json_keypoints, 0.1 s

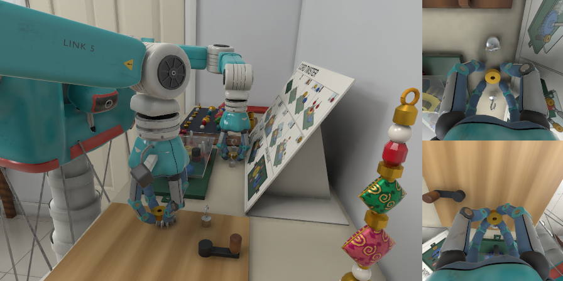R 430 -273 63, 0 0 -100, -85 52 0, 19, tips 0 -14 122, 18 0 123, 0 18 123, -14 0 122. L 468 109 14, 0 0 -100, 59 81 0, 39, tips 0 27 123, 26 0 123, 0 -26 123, -26 0 123. Base. Camera 595 -604 314, -24 91 -34, 96 27 3
{"right": {"points": [429.6, -273.6, 183.1, 446.3, -283.2, 63.1, 413.3, -262.9, 63.1], "thumb": [0.0, -13.9, 122.0], "index": [18.3, 0.0, 123.2], "middle": [0.0, 18.2, 122.8], "ring": [-13.6, 0.0, 122.1]}, "left": {"points": [468.8, 108.3, 133.9, 485.8, 132.6, 13.9, 451.1, 84.7, 13.9], "thumb": [0.0, 26.5, 122.6], "index": [26.3, 0.0, 123.0], "middle": [0.0, -26.0, 122.7], "ring": [-26.1, 0.0, 122.8]}, "base": [0.0, 0.0, 0.000]}

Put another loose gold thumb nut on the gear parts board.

{"right": {"points": [435.9, -291.8, 157.7, 443.9, -300.5, 37.7, 428.4, -282.3, 37.7], "thumb": [1.0, 6.1, 109.9], "index": [-18.7, 3.0, 93.2], "middle": [4.0, -17.8, 94.8], "ring": [15.4, 3.0, 100.1]}, "left": {"points": [469.0, 108.3, 134.3, 486.0, 132.7, 14.3, 451.3, 84.6, 14.2], "thumb": [0.0, 25.8, 122.5], "index": [26.0, 0.0, 123.0], "middle": [0.0, -26.1, 122.6], "ring": [-26.2, 0.0, 122.7]}, "base": [0.1, 0.0, 0.000]}
